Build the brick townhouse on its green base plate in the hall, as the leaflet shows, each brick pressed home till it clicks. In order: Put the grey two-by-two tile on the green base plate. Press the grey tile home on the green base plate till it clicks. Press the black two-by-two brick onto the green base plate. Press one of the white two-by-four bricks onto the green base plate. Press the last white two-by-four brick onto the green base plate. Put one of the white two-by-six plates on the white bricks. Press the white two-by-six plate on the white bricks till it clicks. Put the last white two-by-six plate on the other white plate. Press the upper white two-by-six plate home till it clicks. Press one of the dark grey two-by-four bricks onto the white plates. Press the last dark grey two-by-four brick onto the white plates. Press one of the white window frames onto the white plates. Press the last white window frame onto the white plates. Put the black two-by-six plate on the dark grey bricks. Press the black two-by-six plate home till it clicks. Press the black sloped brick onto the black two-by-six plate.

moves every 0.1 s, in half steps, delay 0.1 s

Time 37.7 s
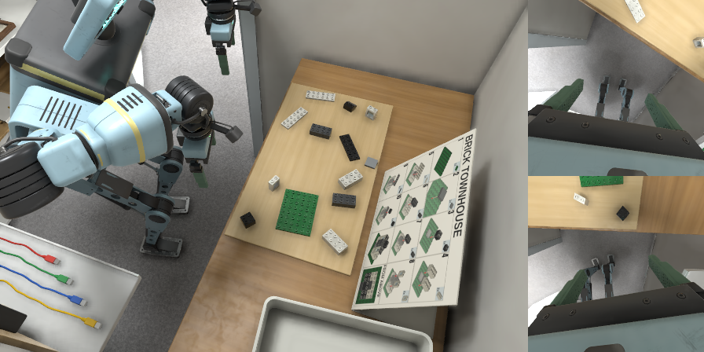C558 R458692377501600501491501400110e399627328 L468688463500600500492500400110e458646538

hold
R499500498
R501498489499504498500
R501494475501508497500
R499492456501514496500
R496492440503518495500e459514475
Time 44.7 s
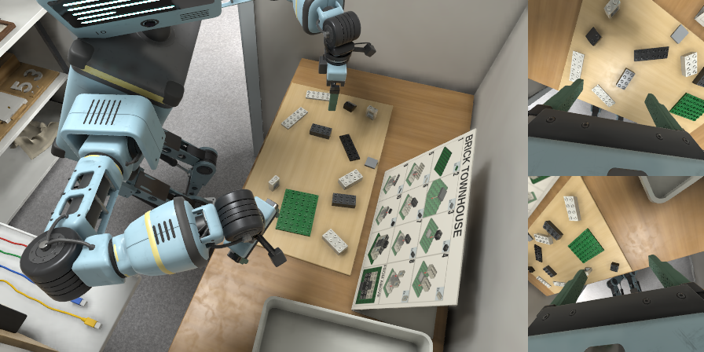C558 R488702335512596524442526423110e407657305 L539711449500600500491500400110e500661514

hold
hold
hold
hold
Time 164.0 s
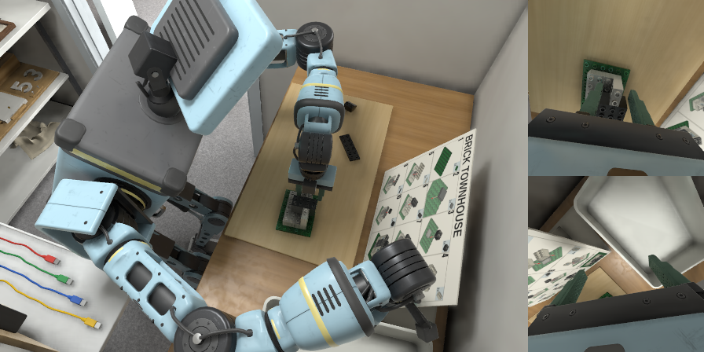C558 R543697295500600500429500429110e472664274 L521733377500600500597500475046e525674453

L508446512500494500500e496462514
L522456531500486500500e496476529
L538478553502480501500
L551494574500478500500
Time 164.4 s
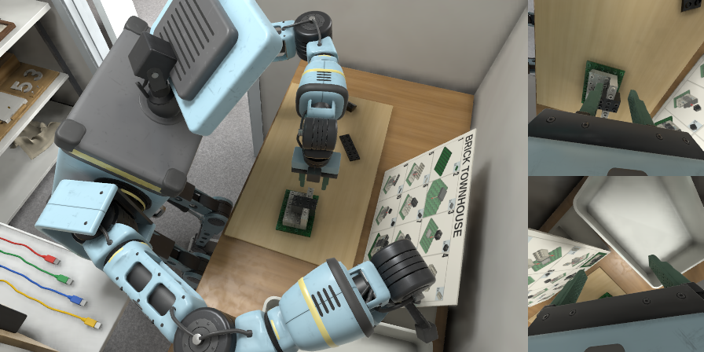C558 R543697295500600500429500429110e472664274 L524724381500600500598500481046e524668457

L559508586500478500500
L562522589500478500500
L563530588500478500500
L563532588500478500500e481512566
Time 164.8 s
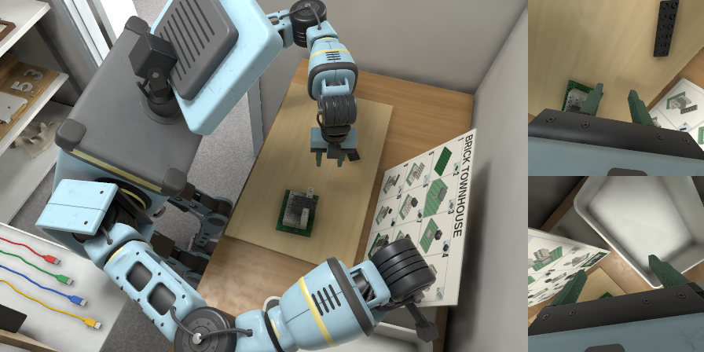C558 R543697295500600500429500429110e472664274 L535725397500600500600500496046e522670473

L563530588500478500500
L560530589501478498500
L553536579502478501500
L545540563500478500500
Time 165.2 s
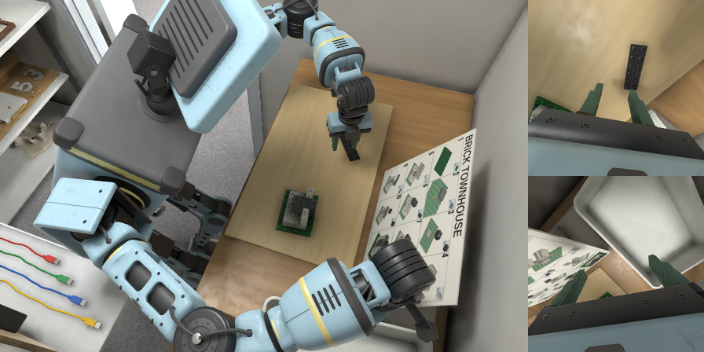C558 R543697295500600500429500429110e472664274 L549733419500600500599500514046e518673487

L528534540500484500500
L512516518501492498500
L503502503
hold
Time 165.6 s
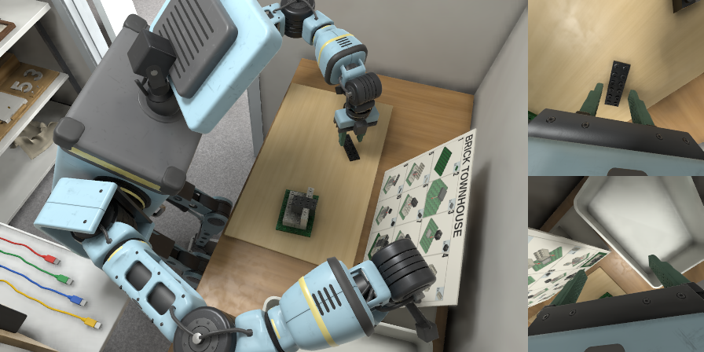C558 R543697295500600500429500429110e472664274 L554739426500600500597500524046e516677491

hold
hold
L503526499
L503550497
L501542498
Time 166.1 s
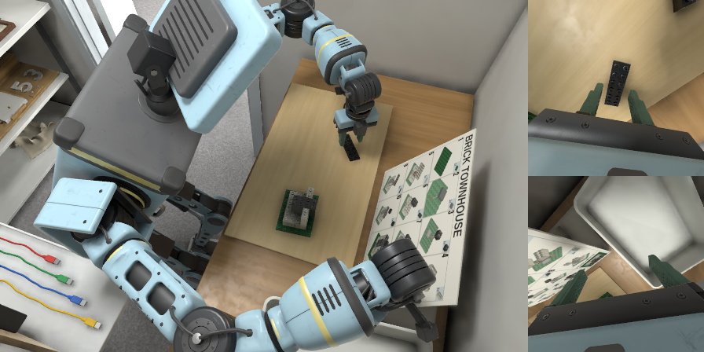C558 R543697295500600500429500429110e472664274 L554740426500600500597500524046e516677491

hold
hold
hold
hold
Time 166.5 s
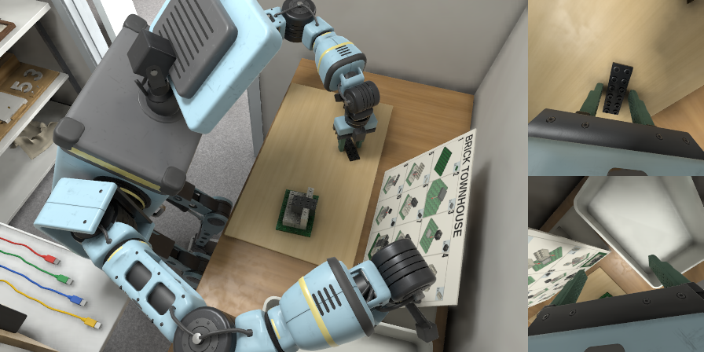C558 R543697295500600500429500429110e472664274 L555745426500600500597500524046e516680491

L500500500500500500460
L500500500500500500460
L500500500500500500461
hold
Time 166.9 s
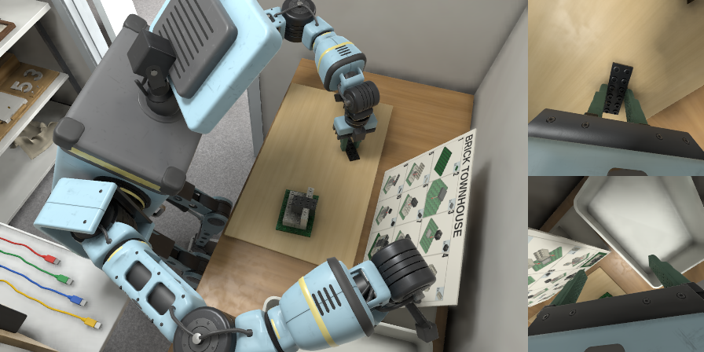C558 R543697295500600500429500429110e472664274 L555746426500600500597500524031e516680491

L500498500
L500490500
L497478497
L486460481500508500500
L473442460500516500500e510472481
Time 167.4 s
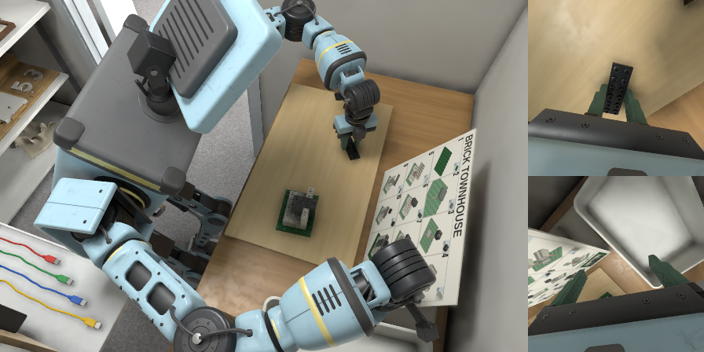C558 R543697295500600500429500429110e472664274 L554743425500600500597500524031e516679491

L459442437500518500500e516468468
L446450423502518501500e518472453
L440452416502520501500e520472443
L441456414499520502500
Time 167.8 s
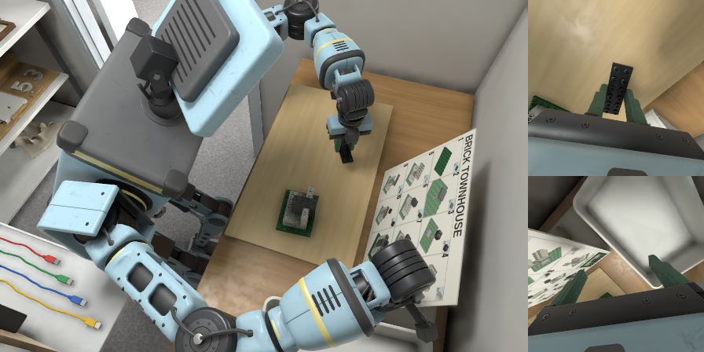C558 R543697295500600500429499429110e472664274 L546732413500600501599500512031e519673484

L439466418499518502500
L443464415500518500500
L440478416500518500500
L442490417500518500500
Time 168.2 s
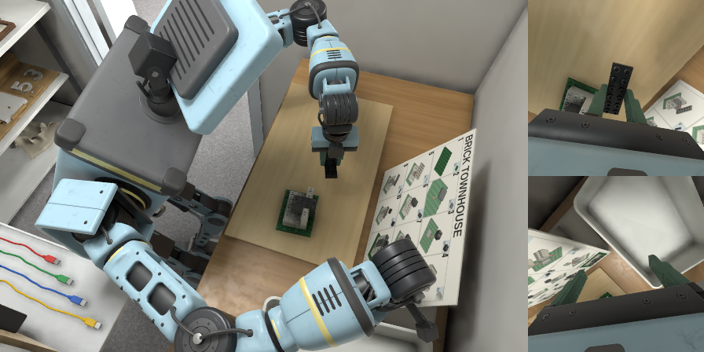C558 R543697295500600500429500429110e472664274 L534723395500600501600500498031e523668470

L442496417499520502500e507490423
L444500417499520502500
L453510432498518499500
L464520448498516499500
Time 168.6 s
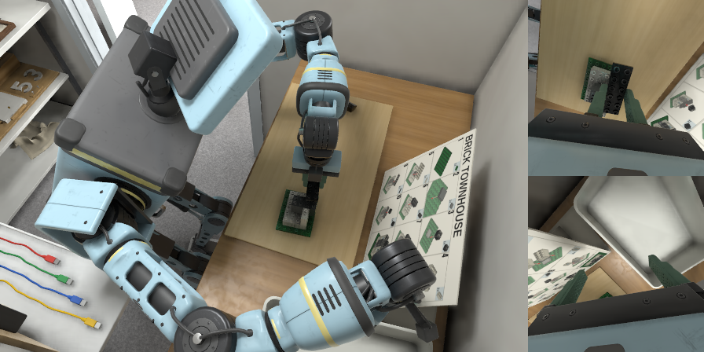C558 R543697295500600500429500429110e472664274 L521722377500600501599500483031e524666453

L481516472500510500500
L495506491500504500500
hold
hold
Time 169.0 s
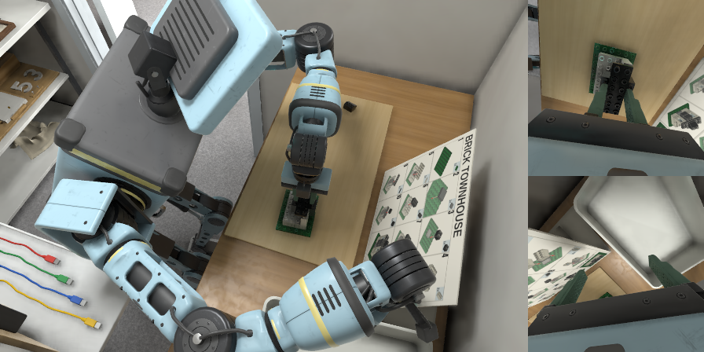C558 R543697295500600500429500429110e472664274 L517725370500600501597500475031e524668446

hold
hold
L500506500
L503510499499502502500
L503512499
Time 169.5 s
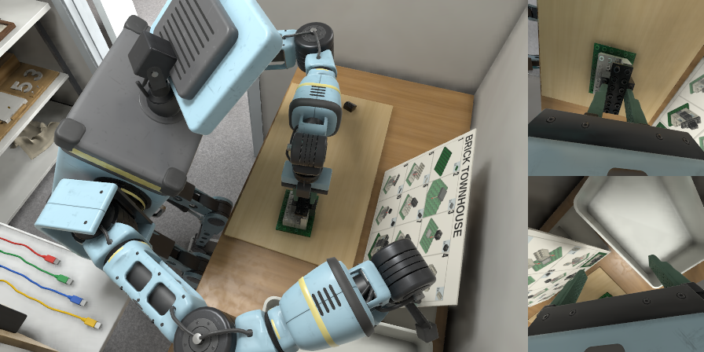C558 R543697295500600500429500429110e472664274 L517725370500600500597500475031e524668446

L503508499
L500504500
hold
hold
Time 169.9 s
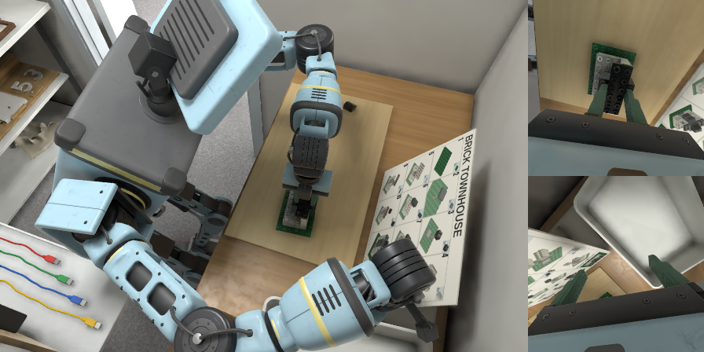C558 R543697295500600500429500429110e472664274 L517727370500600500597500475031e524669446

hold
hold
L500500500500500500511
hold
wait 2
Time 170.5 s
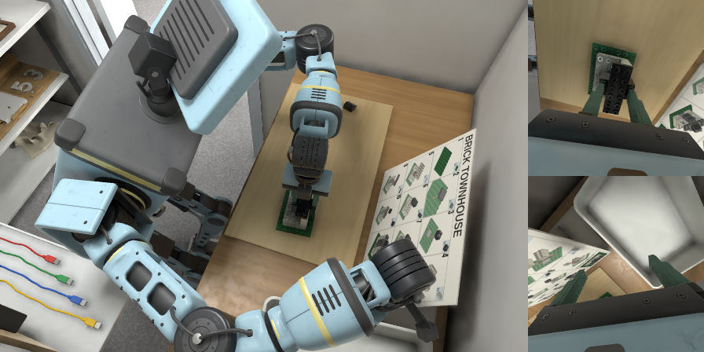C558 R543697295500600500429500429110e472664274 L517727370500600500597500475041e524670446

L500494500
L500482500
L500480500
hold
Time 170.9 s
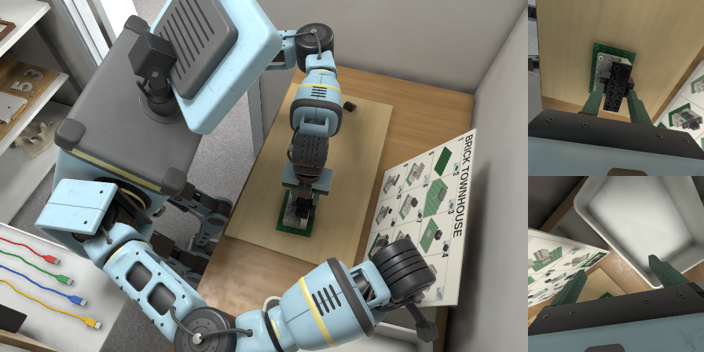C558 R543697295500600500429500429110e472664274 L517724370500600500597500475042e524669446

L500498500
hold
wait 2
L500500500500500500460
L500500500500500500460
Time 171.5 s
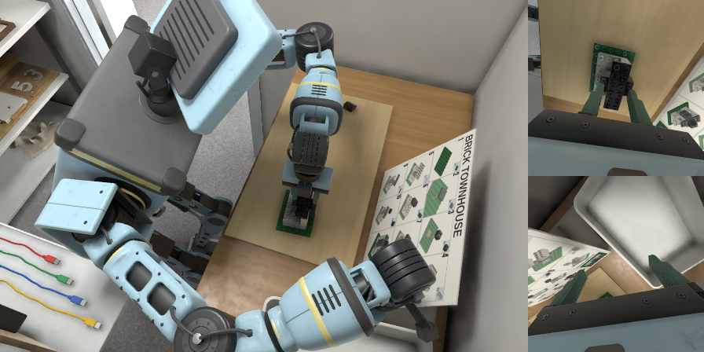C558 R543697295500600500429500429110e472664274 L517724370500600500597500475042e524668446

L500500500500500500462
hold
hold
hold
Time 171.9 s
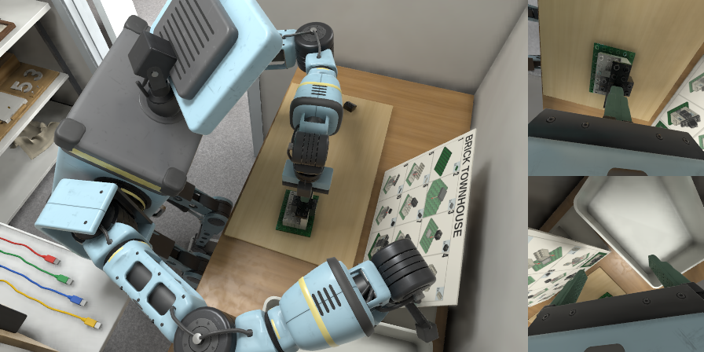C558 R543697295500600500429500429110e472664274 L517724370500600500597500475000e524668446

L500504500
L500510500
L499512502
L499512502
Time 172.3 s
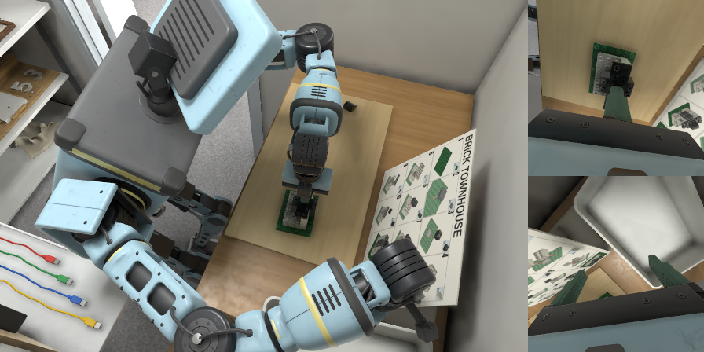C558 R543697295500600500429500429110e472664274 L517725370500600500597500475000e524669446

L500514500
L500518500
L500522500
L499526502
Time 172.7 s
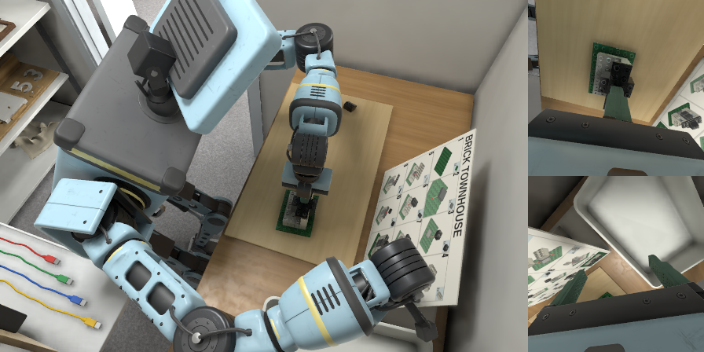C558 R543697295500600500429500429110e472664274 L517725370500600500597500475000e524669446

L499528502
L499530502
L500532500
hold
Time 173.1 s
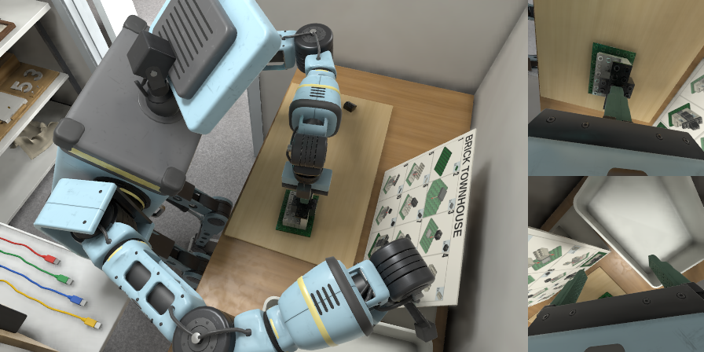C558 R543697295500600500429500429110e472664274 L517726370500600500597499475000e524669446

L499520502
L499498502
L499486502
L500486500
hold
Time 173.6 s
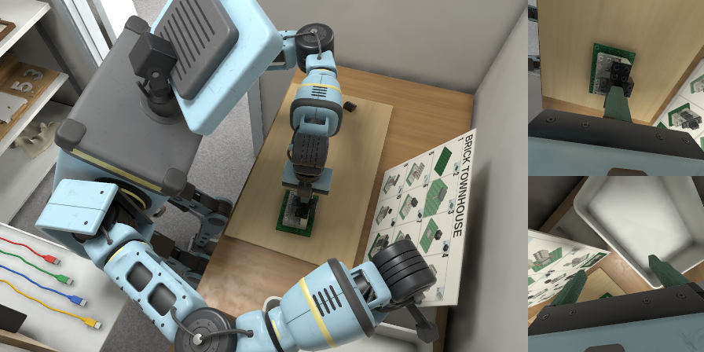C558 R543697295500600500429500429110e472664274 L517724370500600500597500475000e524669446

L500498500
hold
L506494511500502500540
L516488533500508500540
L527486559500512500540e500488561
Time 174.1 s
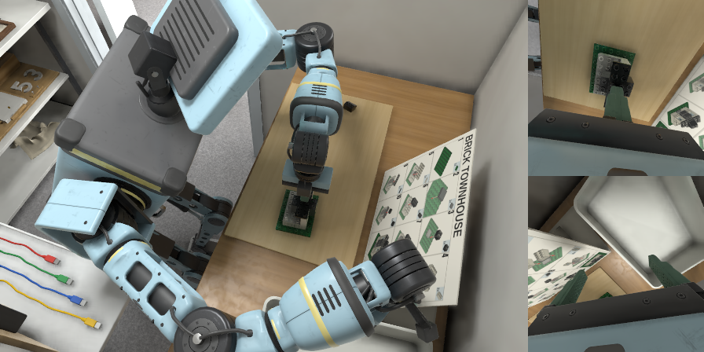C558 R543697295500600500429500429110e472664274 L517723371500600500597500474000e524668447

L536490583500512500531
L544496597500512500500
L545506599500512500500
L545512599500512500500
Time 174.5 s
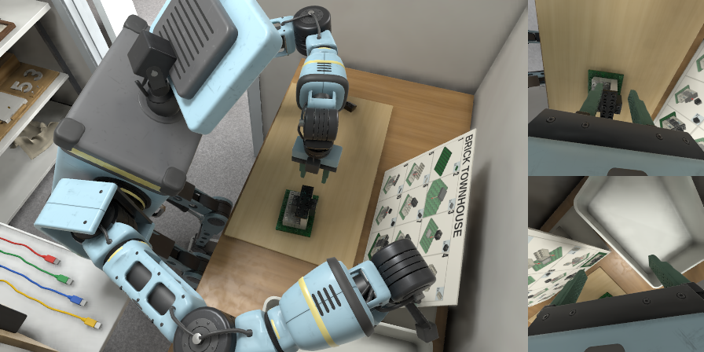C558 R543697295500600500429500429110e472664274 L524721387500600500594500466046e524667464

L545516598500512500500
L545516598500512500500
L545518598502512501500e469508578
L545520599503512499500
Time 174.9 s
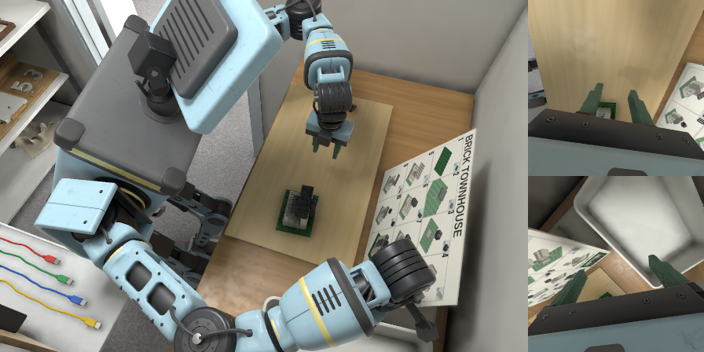C558 R543697295500600500429500429110e472664274 L534724408500600499590500457046e519671484

L545518598501512498500
L543520599500514500500
L545518598500514500500
L545518599500512500500
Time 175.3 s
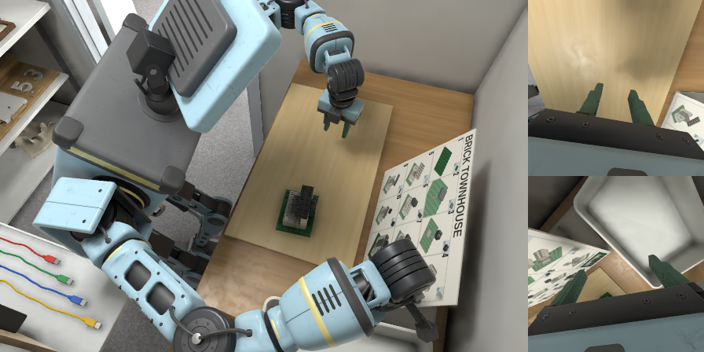C558 R543697295500600500429500429110e472663274 L542728427500600500587500450046e511674499

L545518598500512500500
L545520598503512499500
L545522598503512499500
L540526589500512500500
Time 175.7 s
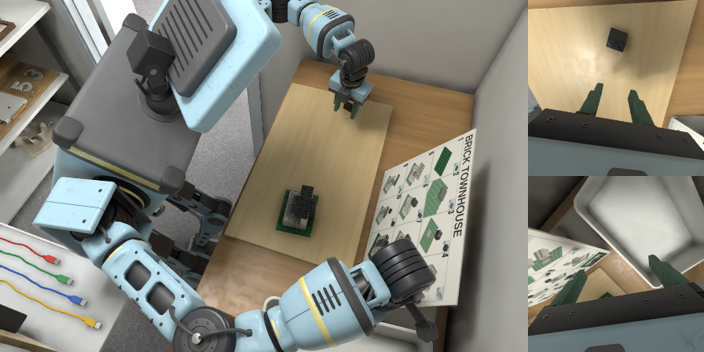C558 R543697295500600500429500429110e472663274 L553732451500600500581500441046e503676509

L531530570500512500500
L520524545501510498500
L508512521e495498507
L503502503e499492502
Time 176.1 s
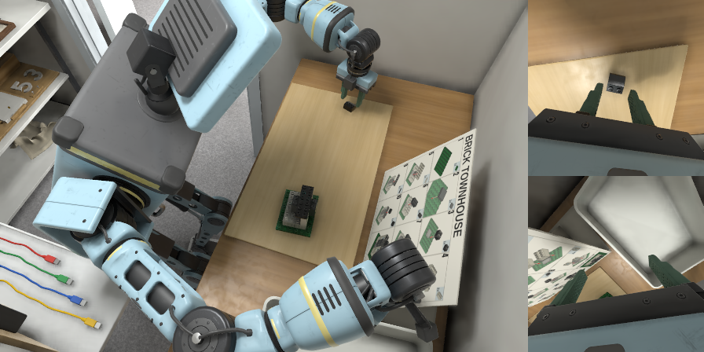C558 R543697295500600500429500429110e472663274 L560738466500600500576500435046e499679513

hold
hold
hold
hold
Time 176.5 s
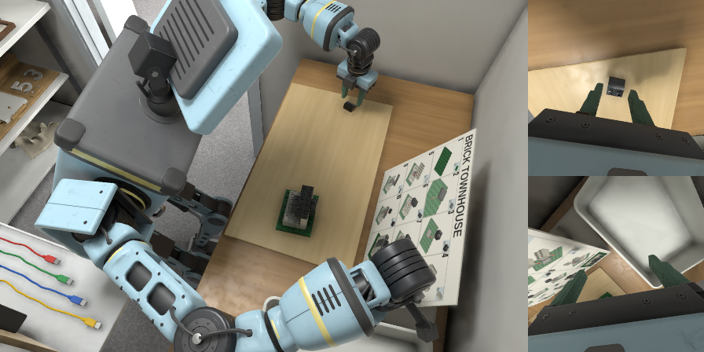C558 R543697295500600500429500429110e472664274 L560738467501600500575500434046e499678513

hold
L500524500
L500542500500498500500
L500534500
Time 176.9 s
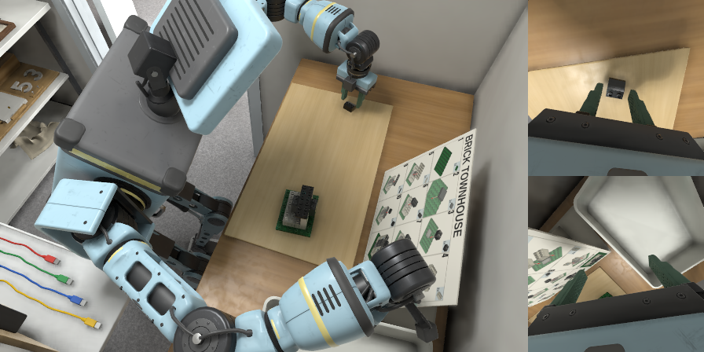C558 R543697295500600500429500429110e472664274 L560742467500600500575500434046e499678513

L500512500
hold
hold
hold
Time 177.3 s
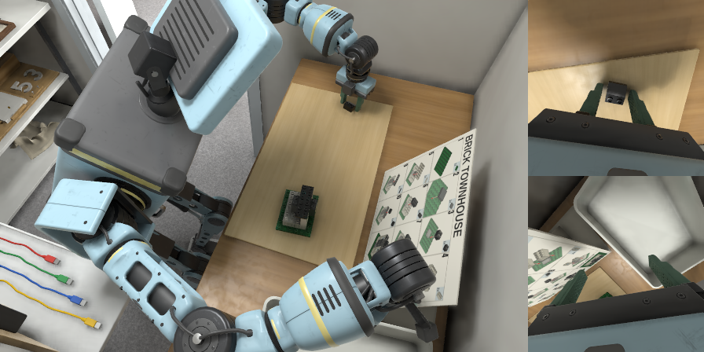C558 R543697295500600500429500429110e472664274 L560744467501600500576500435046e500680513

L500500500500500500460
L500500500500500500460
L500500500500500500463
hold
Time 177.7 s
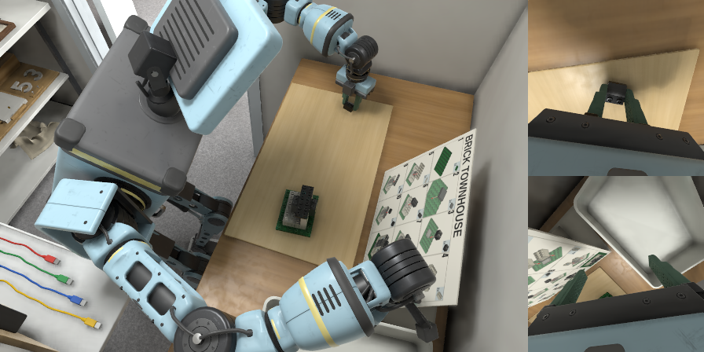C558 R543697295500600500429500429110e472664274 L560744467501600500576500435031e500680513

L500498500
L500492500
L500482496
L490466478500512500500
L478454454500524500500
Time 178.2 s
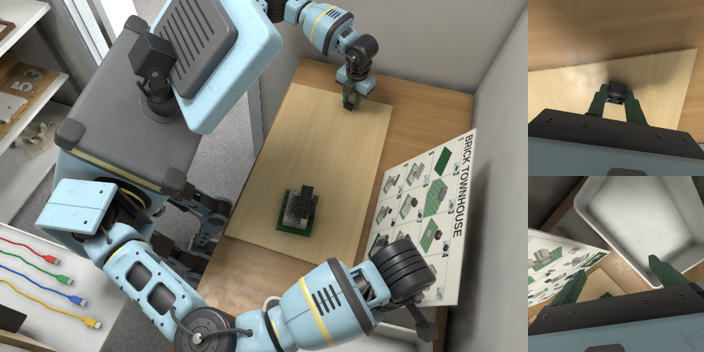C558 R543697295500600500429500429110e472664274 L560743466501600500576500435031e500679513

L468456428500530500500
L460464409499530502500
L455472401499530502500e533486464
L453476402500530500500e536482457
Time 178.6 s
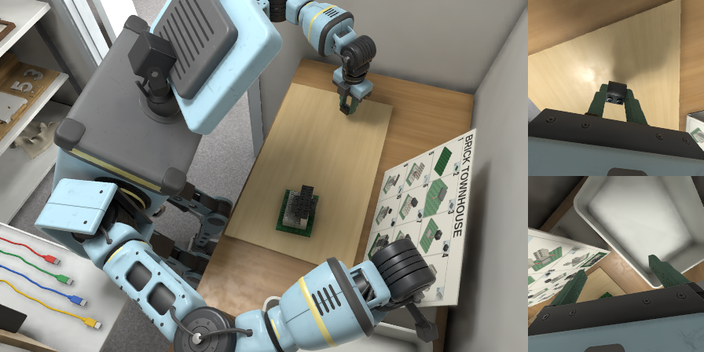C558 R543697295500600500429500429110e472664274 L554734452501600500562500421031e503677510

L455478402500530500500
L455478401500530500500
L455478401499530502500
L455478401500530500500
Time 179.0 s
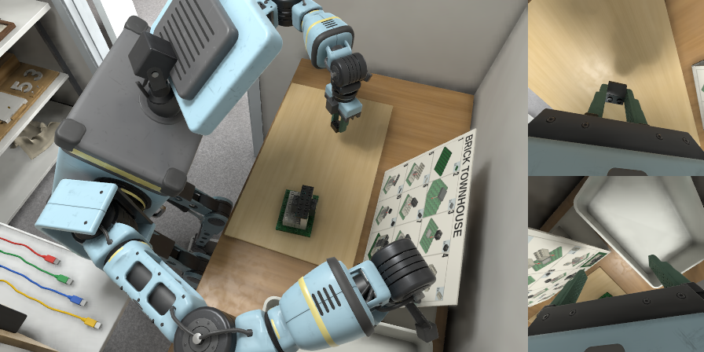C558 R543697295500600500429500429110e472664274 L544729431501600500543500409031e511674500

L455478402500530500500e536484431
L455478402500530500500e534476421
L457478401499530502500
L457480401499530502500
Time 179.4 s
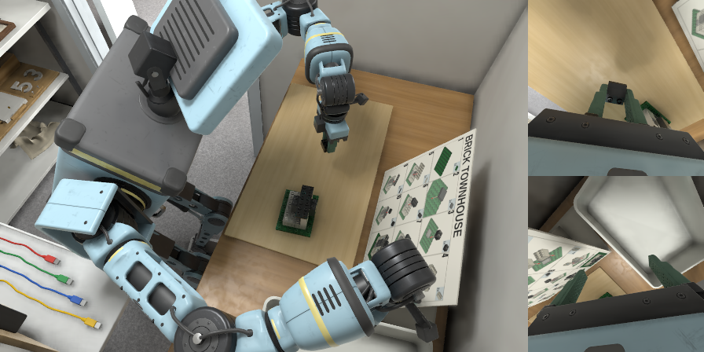C558 R543697295500600500429500429110e472664274 L536725412501600501524500403031e519670484

L455484402500528500500
L455486401498528499500
L455492401498530499500e512490405
L457500406500530500500e506492409
